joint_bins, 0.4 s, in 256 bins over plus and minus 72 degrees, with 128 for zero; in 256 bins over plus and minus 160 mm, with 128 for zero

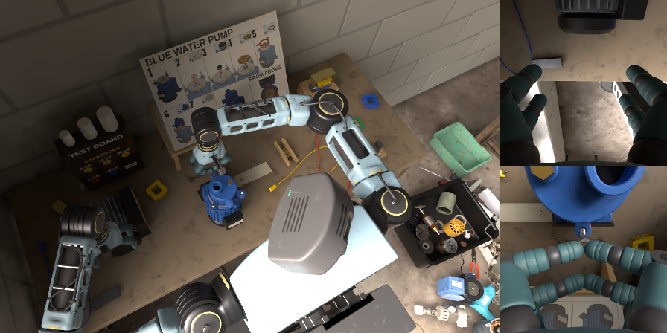R joints 96 9 -91 85 96 -90 -14, 448 39 998, 0 0 -100, 0 100 0, 0, tips 19 -8 109, 19 9 109, -19 6 108, -19 -6 108. L joints 130 95 -117 128 95 -102 124, 342 369 1023, 0 0 -100, -1 -100 0, 86, tips 19 51 131, 19 -51 131, -19 -51 131, -19 51 132. Torso joints 697. Base. Camera -33 219 2009, 38 -25 -89, -48 -87 4

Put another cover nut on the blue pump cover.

127 128 127 129 127 129 129 0 128 128 128 128 128 128 128 128 128 128 128 128 128 128 128 128 128 128 128 198 128 128 128 128 128 128 128 128 128 128 128 128 128 128 128 128
